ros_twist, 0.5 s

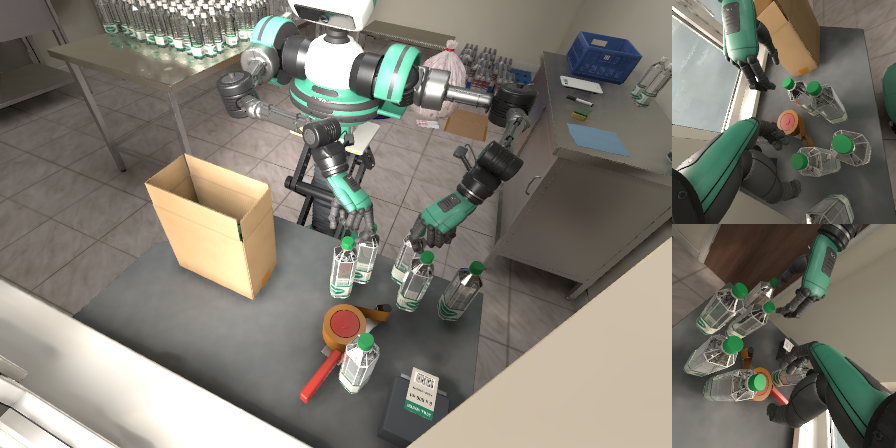R 491 258 267, 26 -3 -96, 12 99 0, 54, tips 15 12 124, 24 82 125, 6 81 125, -10 40 66, -21 39 60. L 426 446 262, 2 20 -98, -61 78 14, 54, tips 15 -12 124, 24 -81 125, 6 -81 126, -10 -40 66, -21 -39 59. Base. Camera 969 400 792, -66 -23 -72, -41 91 8

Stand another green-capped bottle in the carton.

right_twist: {linear: {x: -0.025, y: 0.010, z: -0.083}, angular: {x: 0.00, y: 0.00, z: 0.10}}
right_gripper: {position: 0.029}
right_thumb: {thumb_x: 0.000, thumb_y: 0.025, thumb_z: 0.000}
right_index: {index_x: 0.000, index_y: -0.028, index_z: -0.001}
right_middle: {middle_x: 0.000, middle_y: -0.028, middle_z: 0.000}
right_ring: {ring_x: 0.000, ring_y: 0.000, ring_z: 0.000}
right_little: {little_x: 0.000, little_y: 0.000, little_z: 0.000}
left_twist: {linear: {x: 0.000, y: 0.000, z: 0.000}, angular: {x: 0.00, y: 0.00, z: 0.00}}
left_gripper: {position: 0.055}
left_thumb: {thumb_x: 0.000, thumb_y: 0.000, thumb_z: 0.000}
left_index: {index_x: 0.000, index_y: 0.000, index_z: 0.000}
left_middle: {middle_x: 0.000, middle_y: 0.000, middle_z: 0.000}
left_ring: {ring_x: 0.000, ring_y: 0.000, ring_z: 0.000}
left_little: {little_x: 0.000, little_y: 0.000, little_z: 0.000}
cmd_vel: {linear: {x: 0.000, y: 0.000}, angular: {z: 0.000}}
